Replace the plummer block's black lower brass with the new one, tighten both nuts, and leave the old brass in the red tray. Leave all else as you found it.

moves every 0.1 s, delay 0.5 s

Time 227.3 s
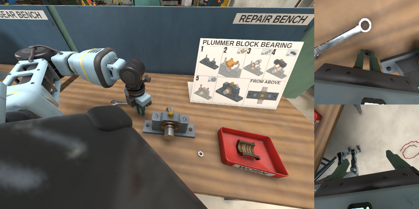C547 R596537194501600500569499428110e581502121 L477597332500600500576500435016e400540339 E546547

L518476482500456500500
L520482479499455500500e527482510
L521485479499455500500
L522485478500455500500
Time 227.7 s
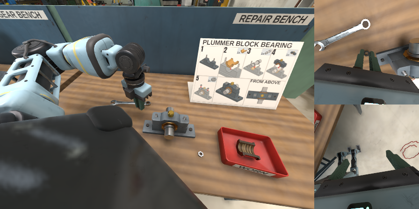C547 R596537194501600500569499428110e581502121 L478584330500600500582500443016e402536339 E546547

L520487479500459500500
L517489483500466500500
L512492488500477500500
L507495493
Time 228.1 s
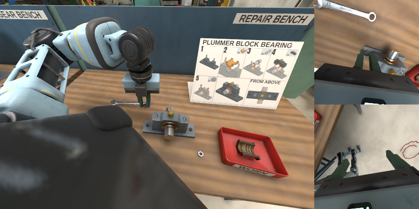C547 R596537194501600500569499428110e580502121 L486574322500600500600500506016e412530344 E546547

L504498497
Le500495499
hold
hold
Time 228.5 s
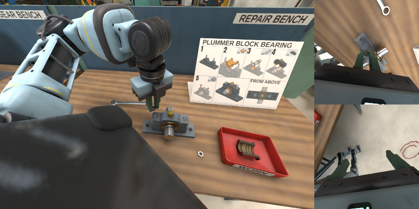C547 R596537194501600500569499428110e580502121 L495568314500600500581500558016e425523346 E546547

hold
hold
hold
L500502498
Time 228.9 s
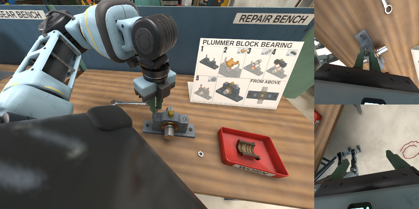C547 R596537194501600500569499428110e580502121 L496567312500600500579500561016e428520346 E546547

L501504497
L501507498
L501509499
L500510500
L500510500
L500509500
L500506500
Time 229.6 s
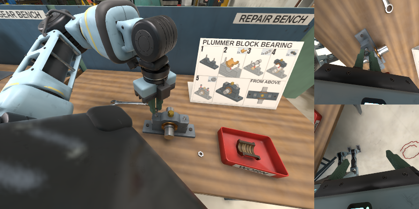C547 R596537194501600500569499428110e581502121 L496568312500600500579500561016e428520347 E546547

L500503500
hold
hold
L500502500500522500500
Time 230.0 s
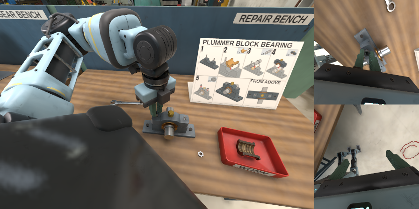C547 R596537194501600500569499428110e580502121 L497573312500600500579500561016e429522347 E546547

L500502500500545500500
L500502500499553500500e500505501
L500502500499554500500
L500502500500555500500
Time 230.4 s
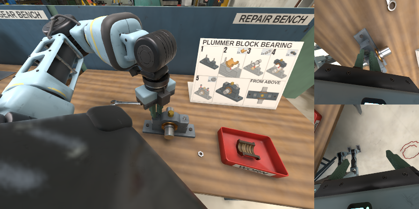C547 R596537194501600500569499428110e581502121 L497574312500600500579500561016e429522347 E546547

L500502500500555500500e501504501
L500502500500554500500
L500502500500554500500
L500502500500554500500e500504501
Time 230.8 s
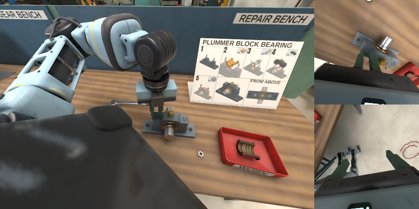C547 R596537194501600500569499428110e581502121 L497574312500600500600500503016e429524348 E546547

L500502500500554500500
L500502500500555500500
L500502500500555500500e500504501
L500502500500554500500
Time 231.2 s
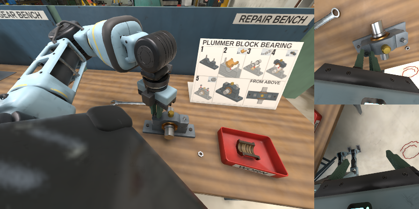C547 R596537194501600500569499428110e581502121 L497574312500600500570500429016e429526348 E546547

L500502500500555500500
L500502499500555500500
L500502499500554500500e500503501
L500502499500554500500
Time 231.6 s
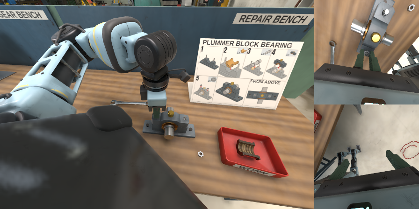C547 R596537194501600500569499428110e581502121 L497574312500600500496500400016e430528349 E546547

L500502499500555500500
L500502499499555500500e501504500
L500502499499555500500
L500502499500555500500
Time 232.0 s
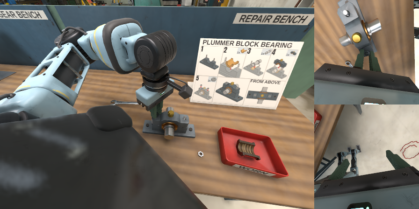C547 R596537194501600500569499428110e581502121 L497574312500600500424500435016e430530349 E546547

L501502499500555500500
L501502499499554500500e500503501
L501502499499554500500
L501502499500555500500
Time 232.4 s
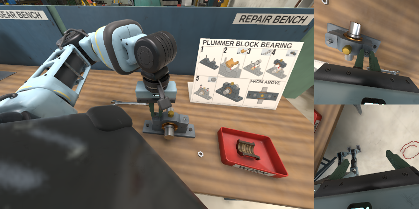C547 R596537194501600500569499428110e581502121 L497574312500600500401500511016e431531349 E546547

L501502499500555500500
L501502499499554500500e499503501
L501502499499550500510
L501502499499532500508
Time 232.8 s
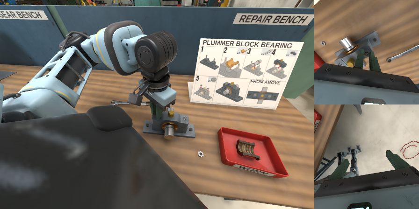C547 R596537194501600500569499428110e581502121 L497574312500600500440500580016e432533349 E546547

hold
L500500500500502499500
L500500500500496499500
L500500500500477500500
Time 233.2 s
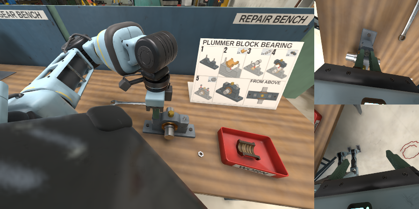C547 R596537194501600500569499428110e581502121 L497574312500600500516500599016e432535350 E546547

L500500500500458500500
L500499500500449500500e499493499
L499499500500447500500
L500500500500447500500
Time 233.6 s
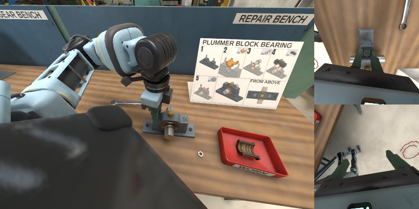C547 R596537194501600500569499428110e581502121 L497575311500600500535500594024e432536350 E546547

L500500500500448500500
L500500500500448500500e499495500
L500500500500447500500
L500500500500447501500
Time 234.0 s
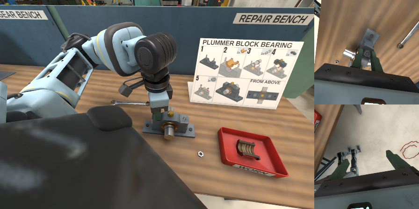C547 R596537194501600500569499428110e580502121 L497575311500600500473500596024e432534349 E546547

L500500500499447500500e499494498
L500500500500447500500
L500500500500447500500
L500500500500447500500
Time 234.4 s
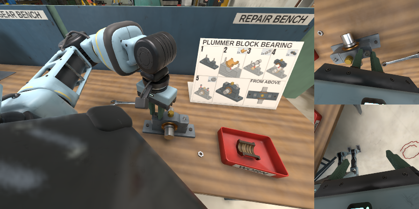C547 R596537194501600500569499428110e580502121 L497575311500600500412500547024e431533349 E546547

L500500501500447500500e499493498
L500500500500447501500
L500499500500447500500
L500500500500448500500
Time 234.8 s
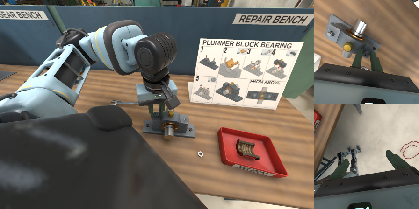C547 R596537194501600500569499428110e581502121 L497575311500600500405500469024e431531349 E546547

L500500500500448500500e499495499
L500500500500447500500
L500500500500447500500
L500500500500447500500e498494499
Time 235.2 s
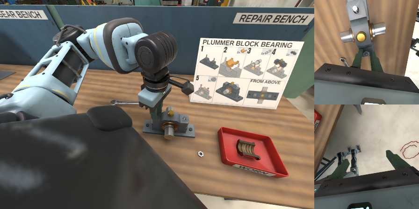C547 R596537194501600500569499428110e581502121 L497574311500600500457500410024e430529349 E546547

L500499500500447500500
L500500500500447500500
L500500500500447500500
L500500500500447500500e499496499
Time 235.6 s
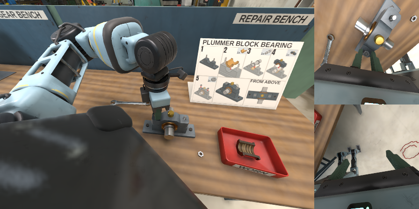C547 R596537194501600500569499428110e581502121 L497575312500600500535500406024e430527348 E546547

L500500500500451500500
L500500500500470500500
L500500500500490500500
hold
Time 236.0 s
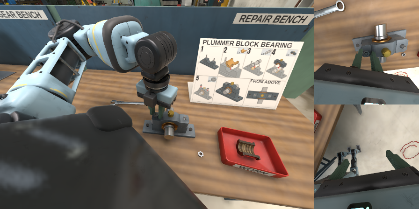C547 R596537194501600500569499428110e581502121 L497574312500600500592500460024e430525348 E546547

L500500500500500500488
hold
hold
hold
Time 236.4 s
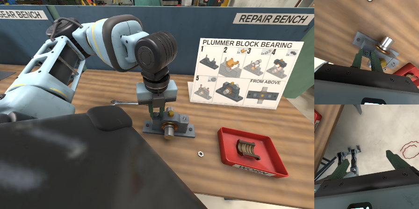C547 R596537194501600500569499428110e580502121 L497574311500600500599500516024e429524348 E546547

L500500500500500500494
hold
hold
L500500500500523500500e499499500
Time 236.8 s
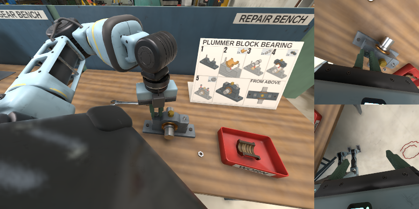C547 R596537194501600500569499428110e581502121 L497574311500600500599500517016e429524348 E546547

L500500500500545500500
L500500500500552500500
L500500500499553500500
L501500500499553500500e500503501
L501500500500553500500
L501500500500553499500
L501500500500553499500e501503500
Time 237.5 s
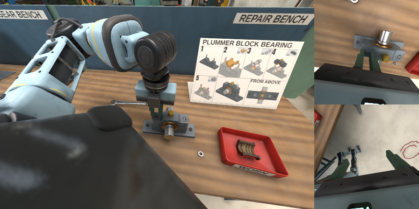C547 R596537194501600500569499428110e580502121 L497574311500600500596500474016e429524348 E546547

L501500499500553499500
L501500499500553500500
L501500499500553500500e501503501
L501500499499553500500
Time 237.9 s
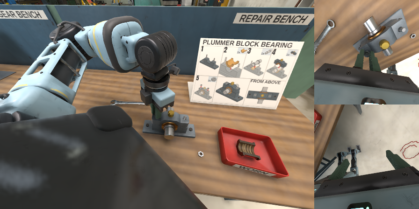C547 R596537194501600500569499428110e581502121 L497574312500600500547500412016e430526348 E546547

L501500499499553500500
L501500499499553499500e500503500
L501500499499553499500
L501500499500554500500
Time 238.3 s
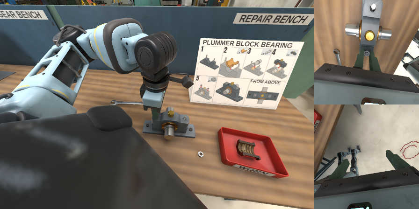C547 R596537194501600500569499428110e581502121 L496574312500600500469500405016e430529349 E546547

L501500498500554500500
L501500498499553499500e500503500
L500500498499553499500
L500500498500553500500
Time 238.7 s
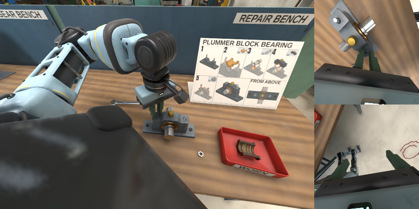C547 R596537194501600500569499428110e581502121 L497574312500600500410500456016e430530349 E546547

L500500498500553500500e501504501
L500500498499553500500
L500500499499554500500
L500500499499554500500e500501500
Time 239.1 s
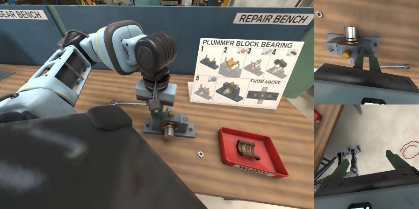C547 R596537194501600500569499428110e581502121 L497575312500600500406500535016e431532349 E546547

L500500499500553500500
L500500499499549500510
L500500499499531500508
hold
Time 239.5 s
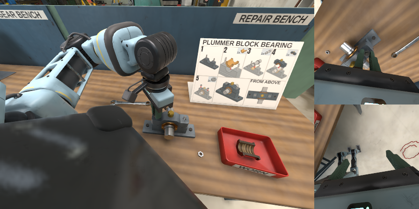C547 R596537194501600500569499428110e581502121 L497575312500600500460500592016e432534349 E546547

hold
L500500500500496500500
L500500500500478500500
L500500500500458500500e499494499
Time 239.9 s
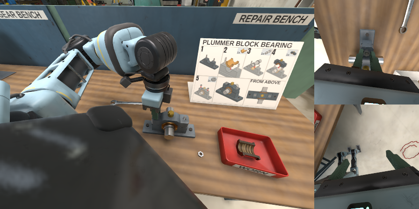C547 R596537194501600500569499428110e581502121 L497575312500600500533500594026e432536350 E546547

L500500500500449500500
L500500500500447500500
L500500500500447500500
L500500500500447500500e498494500
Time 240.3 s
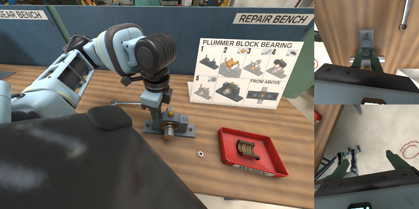C547 R596537194501600500569499428110e581502121 L497575311500600500530500595024e432536350 E546547

L500500500500447501500
L500500500500447501500
L500500500500447500500
L500500500500447500500e498496499
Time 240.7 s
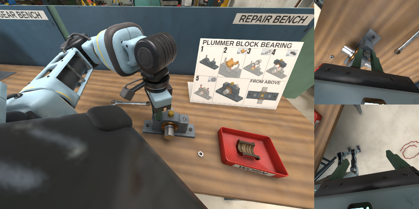C547 R596537194501600500569499428110e581502121 L497575311500600500456500590024e432534349 E546547

L500500500500447500500
L500500500500448500500
L500500500500447500500e499495499
L500500500500447501500
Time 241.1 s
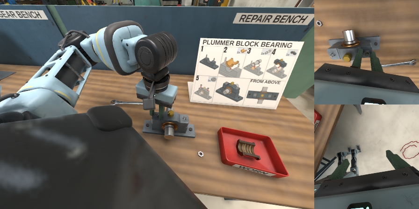C547 R596537194501600500569499428110e580502121 L497575311500600500405500530024e431532349 E546547

L500500500500448501500
L500500500500447500500e497494499
L500500500500447500500
L499499500500447500500
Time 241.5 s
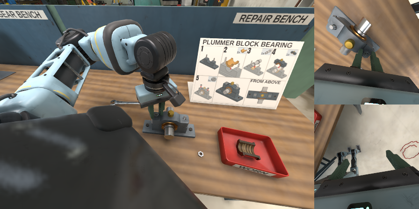C547 R596537194501600500569499428110e580502121 L497575311500600500412500452024e431531349 E546547

L500499500500447500500
L500500500500448500500e498494499
L500501500500448500500
L500500500500447500500
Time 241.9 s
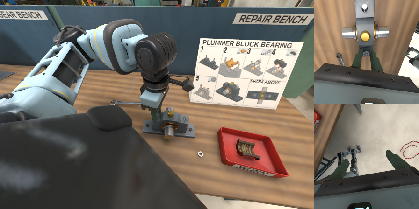C547 R596537194501600500569499428110e580502121 L497575311500600500474500403024e430529349 E546547

L500500500500447501500
L500500500500447500500e498494499
L500500500500447500500
L500500500500451500500
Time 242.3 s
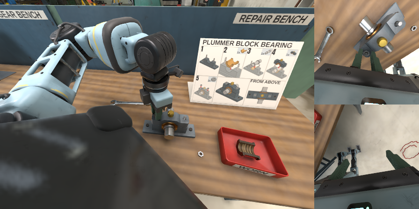C547 R596537194501600500569499428110e580502121 L497575311500600500551500414024e430527348 E546547

L500500500500470500500
L500500500500490500500
hold
L500500500500500500488
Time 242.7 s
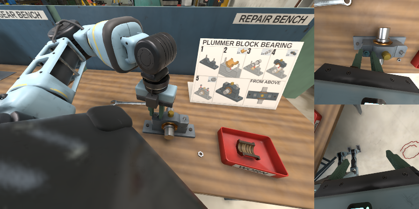C547 R596537194501600500569499428110e581502121 L497575311500600500598500478024e429525348 E546547

hold
hold
hold
hold
